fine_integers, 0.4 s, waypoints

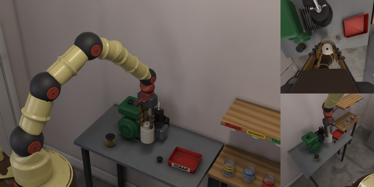R 664 -37 221, -1 0 -100, 10 -99 0, 39. Camera -454 -1113 1483, 58 58 -57, 70 -71 -1
66438,-3727,22079,-31363,-1596,85,3949

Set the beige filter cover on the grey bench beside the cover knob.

65374,-4078,13079,-31345,115,45,2973
